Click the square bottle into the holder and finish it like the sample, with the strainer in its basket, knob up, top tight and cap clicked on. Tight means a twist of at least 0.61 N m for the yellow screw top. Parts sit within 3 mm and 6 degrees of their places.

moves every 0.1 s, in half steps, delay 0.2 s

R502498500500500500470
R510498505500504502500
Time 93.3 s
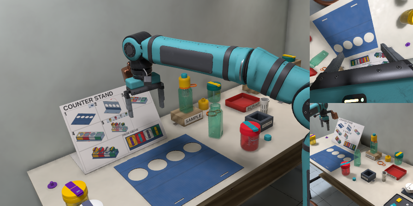C525 R484620485500600500412500453110

R521500517502508502500
R542502538504516504500
R563502559506524506500
R580504578508532508500
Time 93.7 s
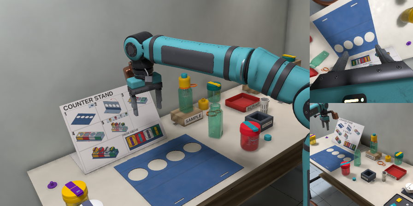C525 R486620486500600500410500455080

R593506589510538507500
R597508595512540507500
R599508597512540505500
R601508597514540505500
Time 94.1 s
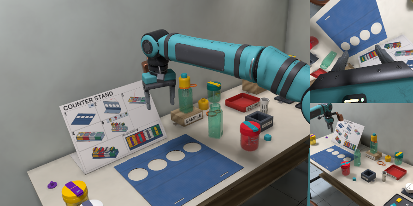C525 R498621498496600505404498472080

R601510597514540503500
R601510597516540501500
R601512597516540499500
R603514597516542497500
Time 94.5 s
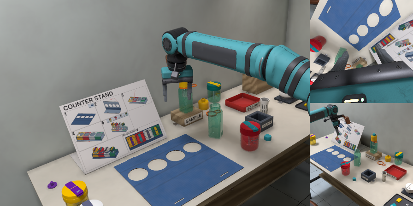C525 R515623514495599513400496494080

R603516597516542497500
R603520597514542495500
R601524597514540493500
R599534595514540491500
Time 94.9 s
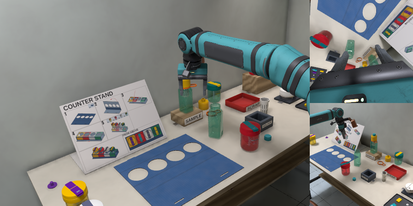C525 R531626530500598522402496517080

R597544591514538491500
R588558579512534491500
R578572568510530491500
R557574549506522492500
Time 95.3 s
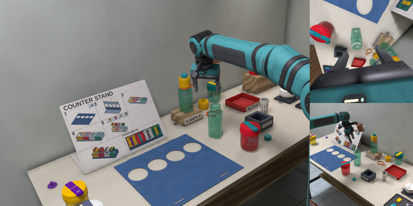C525 R548632545509596527408498539080

R536564530504514494500
R519544515
R508524506
hold
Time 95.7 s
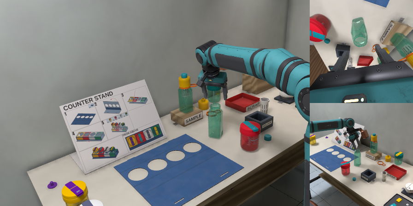C525 R557643553516595528413500549080

hold
hold
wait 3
R500496496
hold
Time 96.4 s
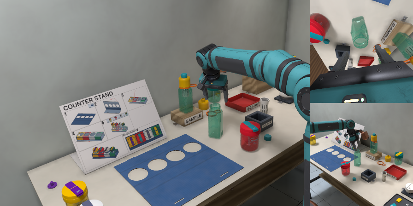C525 R557645553517594528413500550080

hold
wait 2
R500512498
R498528498
R498554496502498502500
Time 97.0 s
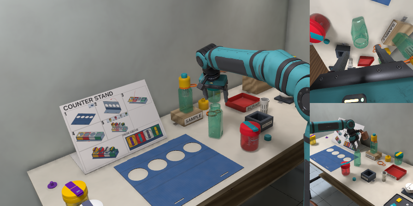C525 R557645553517594529413500550080

R496572496
R498584496
R498586498
R500576498
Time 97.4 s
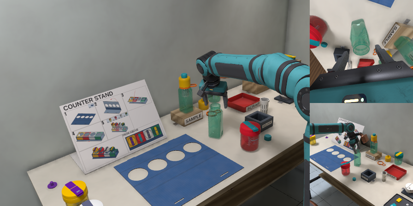C525 R557654553516594529413499549080

R500558496
R502534496
hold
hold
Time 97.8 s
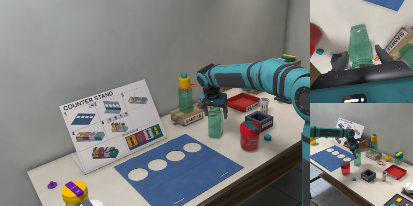C525 R557667553516594529413499549080

hold
R500498498
hold
R500498498500500500465
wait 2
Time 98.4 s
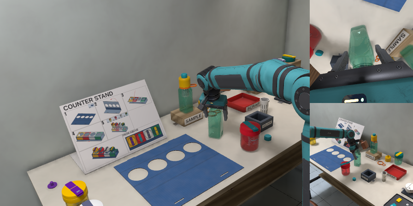C525 R557668553516594529413499549080

hold
R502488500
R504472500
R516446503500504500500
R534422506500508500500
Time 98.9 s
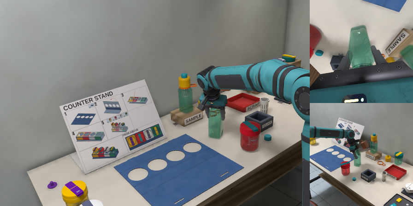C525 R557668553516594529413499549058

R557404513500514500500
R579402520500518500500
R597408525500524498500
R610418528500526498500
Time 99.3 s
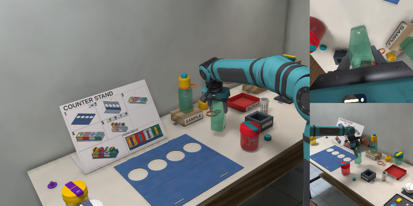C525 R561658554517594529415499552058

R618430530500528498500
R626440531500530500500
R630458531500532500500
R634476533502532498500
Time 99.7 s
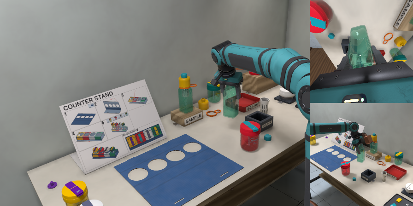C525 R578644558520594526423499563058

R628504531500530498500
R614532528500528498500
R587550521500522498500
R557554513
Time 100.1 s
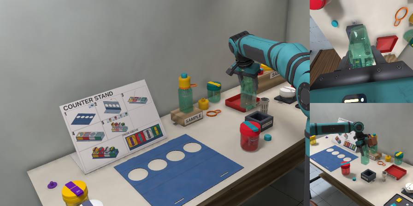C525 R599639563524594522435499576058

R530542504502506498500
R512526501
R504510498500502500500
hold
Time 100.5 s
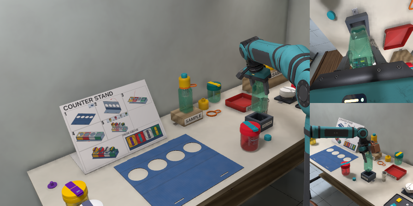C525 R611647566527594519443500582058

hold
hold
R498508498
R496520498
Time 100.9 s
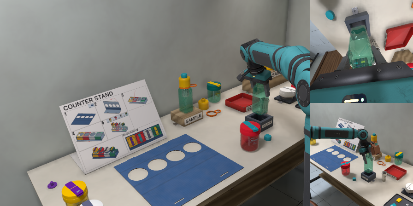C525 R612649566527594519443500582058

R496532498
R496538498
R498548496
R498560496
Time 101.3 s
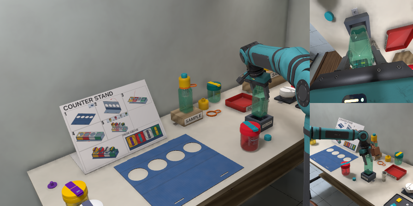C525 R611653567527594519443500582058

R500566498
R500562498
R500554498
R500544498
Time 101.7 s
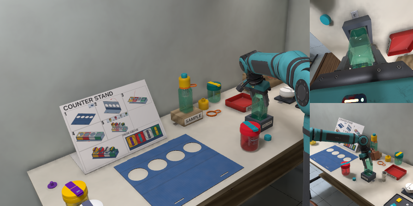C525 R611663567527594519443500582058

R500534498
hold
hold
hold
R502516498
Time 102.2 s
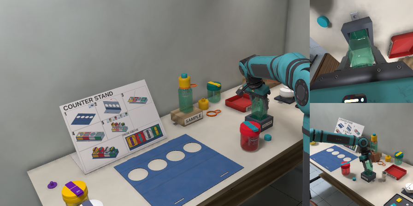C525 R611666567527594519443500582058

R502502498
R500496498
R500492496
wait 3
R500492496500498500517
hold
hold
R500496498500500500500
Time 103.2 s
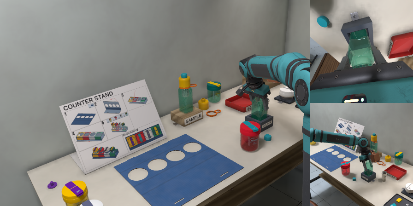C525 R611666567527594519443500582059

R498488498
R496470496498504502500
R492452492496506504500
R487442487494510508500
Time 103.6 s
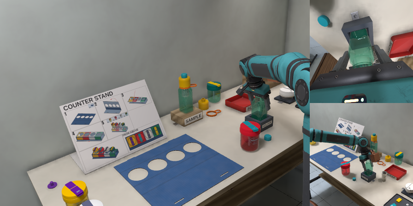C525 R611665566527594519443500582075

R477440483491514515500
R467444478489520519500
R453450480485526525500
R441460485485530529500
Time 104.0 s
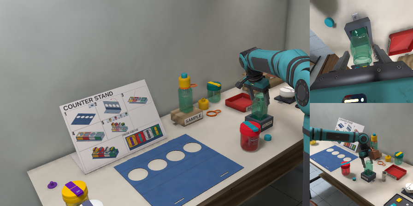C525 R610659565525595516446500584075

R426472498484532533500
R413484517486532535500
R402500541486532535500
R395514564488530535500
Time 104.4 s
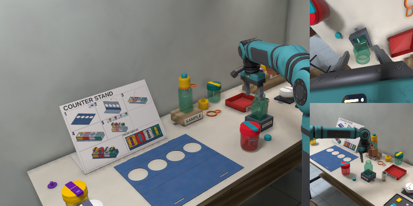C525 R601650563511599505461499592075

R396530584492528530500
R401540597493524526500
R407550603495520522500
R411556605497518520500
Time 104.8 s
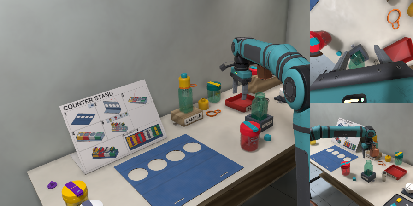C525 R585652572492600498478500597075

R417566604499514518500
R423572602501514516500
R433584594501512514500
R442594581501510510500
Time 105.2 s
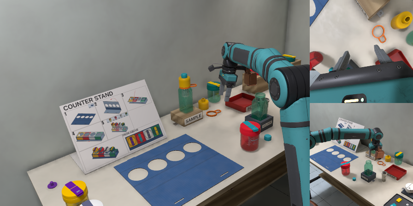C525 R571661590480598497488500599075

R457592560500506508500
R472580538
R485554519502502504500
R494528504
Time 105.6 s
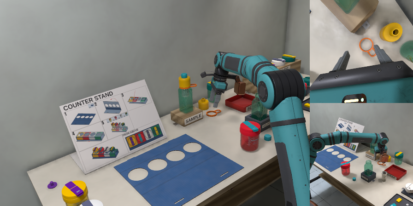C525 R561676604474597498494500600075

R498510500
hold
hold
hold
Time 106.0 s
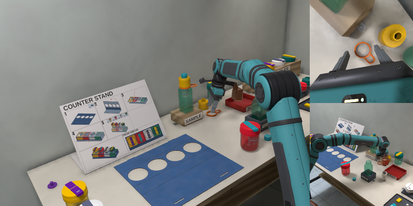C525 R559683607472596499495500600075

hold
R500510498
R500522498
R500534498
R500534500
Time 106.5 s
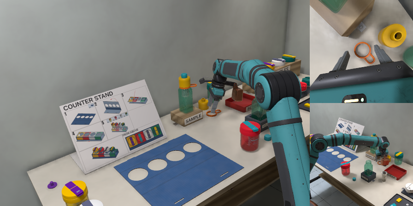C525 R559683607472596499495499600075

R500524498
hold
hold
hold
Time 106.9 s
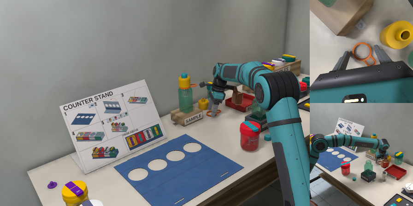C525 R559689607472596499495499600075

R500496498500500498478
hold
hold
hold
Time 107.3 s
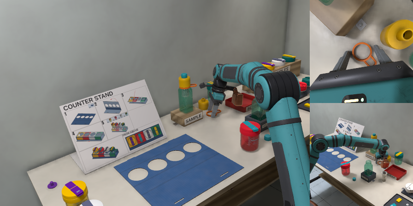C525 R559690607473596499495500600062

R498494498
R500480496500502500494
R504460496500504502500
R513430489500508502500
R523406483500512502500
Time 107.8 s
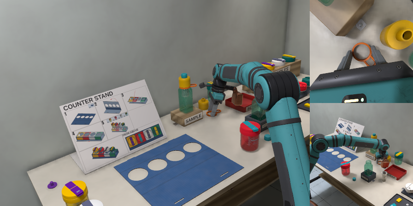C525 R559689607473596499495500600057

R537388474500520504500
R548380465500526504500
R558382459500534506500
R564384453500538506500
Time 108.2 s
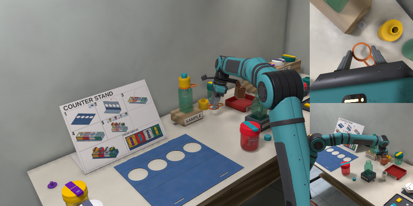C525 R562676605472596501501500600057

R569392448500544508500
R571396444503550510500
R575404440503556510500
R575412436505560510500
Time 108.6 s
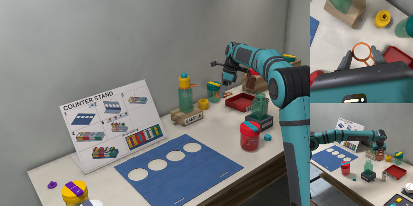C525 R572658598469595507522500598057

R575422436504562508500
R573434436506564508500
R575444436506564508500
R573454434508564508500
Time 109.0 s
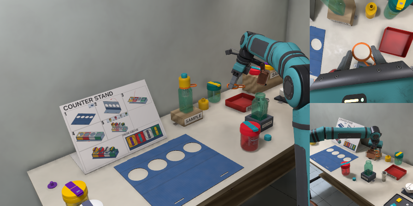C525 R584643588468593520552500585057

R575466434508566508500
R573480436510564505500
R567498440510560505500
R561516447508554504500
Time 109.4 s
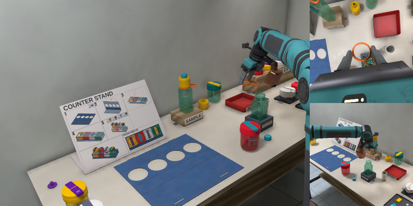C525 R596636578474590534580500561057

R550534455506544502500
R538544466504534502500
R525542477504522500500
R513534485
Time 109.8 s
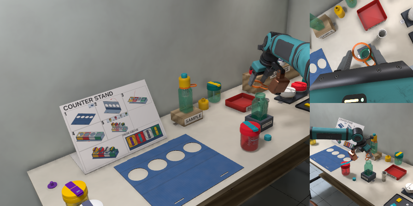C525 R607637569484587546595500532057

hold
R502508496
R500500496
hold
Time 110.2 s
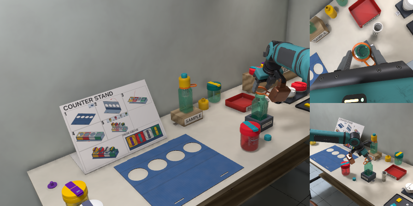C525 R610644566488587549597500523057

hold
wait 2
R498504498498500500500
R498508496496502498500
R498512496
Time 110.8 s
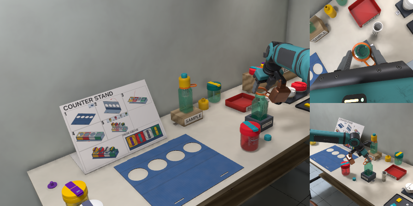C525 R610644566489587549597500523057

R498510498
R498506500
R498504504498500500500
R498504504492500498500
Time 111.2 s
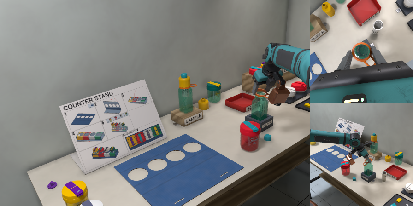C525 R610646566490588547597500522057

R498506502484500497500
R498508500476500495500
R500510498472500493500
R500516496470498492500
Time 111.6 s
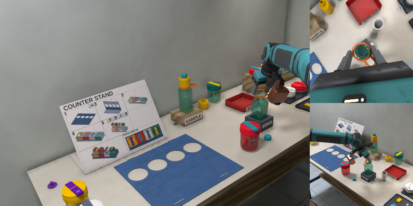C525 R609647567490589544598500522057

R500522496474500493500
R500528496482500495500
R500526496
R500518496
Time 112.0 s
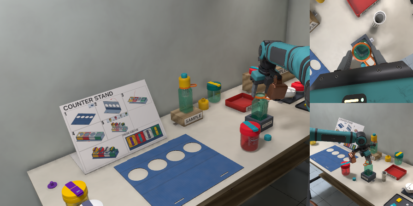C525 R610651567494596527597500523057

R500508496
hold
hold
R498500498500500500512
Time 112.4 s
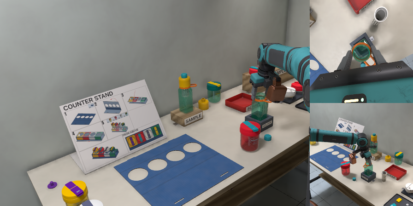C525 R610654566494597525597500522057

hold
hold
R500496498
R500486498500496500500
R500468498500492498500
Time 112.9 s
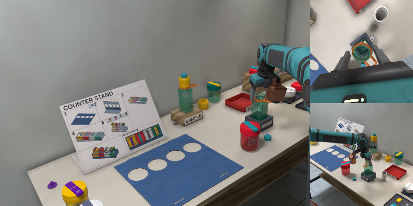C525 R609654567494597525597500522069

R502450502502482496500
R502440506504468492500
R505438514505450488500
R509442520507432482500
